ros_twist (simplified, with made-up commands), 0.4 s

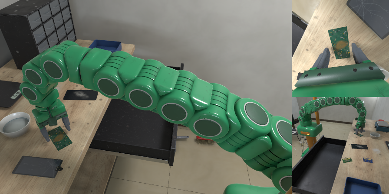R 201 802 182, 0 -1 -100, -78 63 0, 68. Camera -275 389 804, 76 13 -64, 18 -98 1

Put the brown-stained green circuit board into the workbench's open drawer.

twist: {linear: {x: 0.001, y: 0.002, z: -0.024}, angular: {x: 0.00, y: 0.00, z: 0.00}}
gripper: {position: 0.068}
